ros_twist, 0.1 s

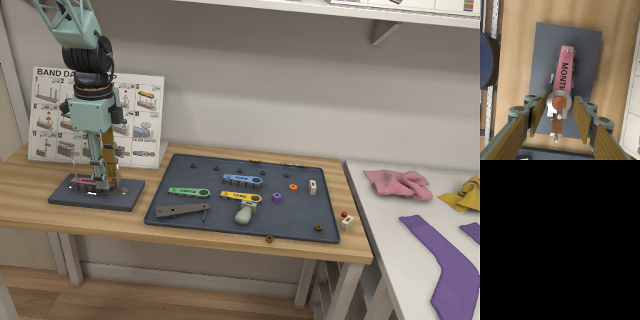R 698 -14 70, 0 0 -100, 100 0 0, 51. Base. Camera -104 -395 644, 86 1 -52, 6 -100 8

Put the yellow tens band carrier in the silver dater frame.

twist: {linear: {x: -0.003, y: -0.020, z: 0.035}, angular: {x: 0.00, y: 0.00, z: 0.00}}
gripper: {position: 0.051}
cmd_vel: {linear: {x: 0.000, y: 0.000}, angular: {z: 0.00}}
